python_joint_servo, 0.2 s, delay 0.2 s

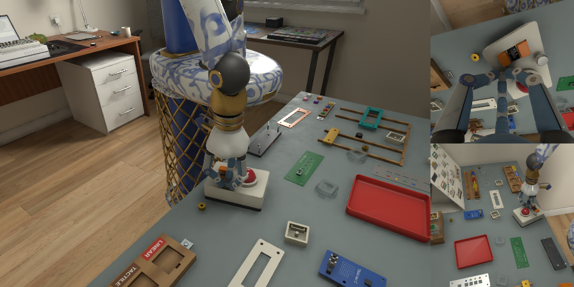R joints 68 48 35 119 -55 31 -55, 362 -246 67, -1 0 -100, 45 89 0, 12, tips 0 -14 146, 13 6 147, -12 7 146. Torso joints 584. Base. Camera 709 -554 480, -65 52 -56, 63 78 -2
arm.servo_j([1.190, 0.839, 0.602, 2.079, -0.965, 0.545, -0.967])
arm.gripper.move(0.012)
arm.move_thumb(0.000, -0.014, 0.146)
arm.move_index(0.013, 0.006, 0.147)
arm.move_middle(-0.012, 0.007, 0.146)
torso.move(0.584)
base.move(0.000, 0.000, 0.000)

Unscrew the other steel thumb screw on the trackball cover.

arm.servo_j([1.198, 0.848, 0.616, 2.079, -0.990, 0.553, -1.048])
arm.gripper.move(0.013)
arm.move_thumb(0.000, -0.015, 0.146)
arm.move_index(0.014, 0.006, 0.147)
arm.move_middle(-0.013, 0.007, 0.146)
